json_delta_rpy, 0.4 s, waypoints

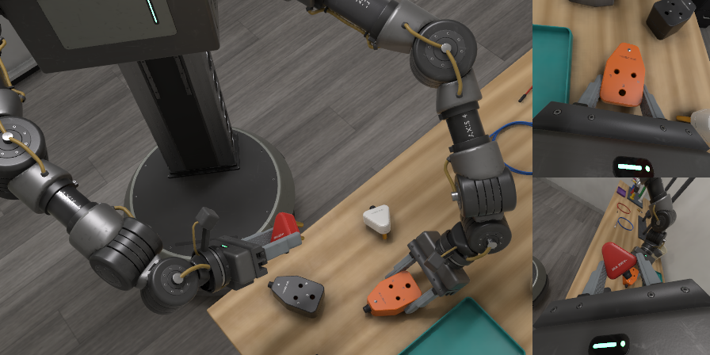R 533 259 236, -44 81 -39, 51 59 63, 51. L 574 463 18, 24 -67 -71, -94 -34 1, 59. Camera 953 301 1154, -50 -6 -86, 8 99 -11

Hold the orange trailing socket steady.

{"right": {"position": {"x": -3.4, "y": 0.1, "z": 0.9}, "rotation": {"roll": -2.0, "pitch": 1.2, "yaw": -3.0}, "grip": 0.37}, "left": {"position": {"x": -1.2, "y": 2.0, "z": 15.8}, "rotation": {"roll": -0.1, "pitch": 0.0, "yaw": 0.0}, "grip": 0.45}}
